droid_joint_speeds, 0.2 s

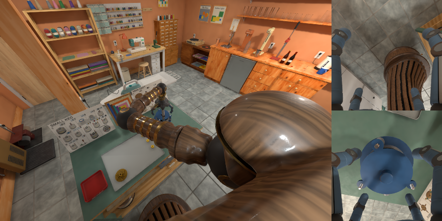R joints -24 72 98 84 -73 -80 -35, 703 -447 1012, -1 0 -100, 89 -46 0, 150, tips 0 -85 179, 85 0 179, 0 85 179, -84 0 179. L joints 2 -48 51 121 35 -87 150, 49 563 866, 0 0 -100, 97 23 0, 195, tips 0 110 179, 110 0 179, 0 -110 179, -110 0 179. Torso joints 545. Base. Head -36 46. Camera 99 -46 1791, 56 -41 -72, -59 -81 0

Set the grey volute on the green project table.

[0.05, -0.14, 0.11, -0.17, 0.13, 0.15, 0.04, 0.23, 0.000, 0.000, 0.000, 0.000, 0.000, 0.000, 0.000, 0.000, 0.000, 0.000, 0.000, 0.000, 0.00, 0.00, 0.00, -0.01, 0.00, 0.01, 0.00, 0.00, 0.000, 0.000, 0.000, 0.000, 0.000, 0.000, 0.000, 0.000, 0.000, 0.000, 0.000, 0.000, 0.003, 0.000, 0.000, 0.00, 0.00, 0.00]
